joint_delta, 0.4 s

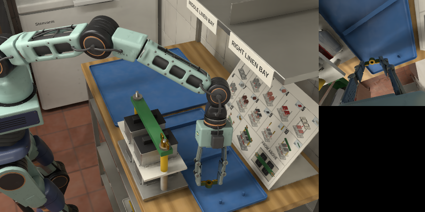R joints 39 65 5 51 -23 63 -102, 526 -474 62, -13 -25 -96, 96 -26 -7, 53. Torso joints 421. Base. Camera 102 -1122 970, 29 72 -64, 93 -37 0

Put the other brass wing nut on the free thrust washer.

R540420490490543606554490 B500500500
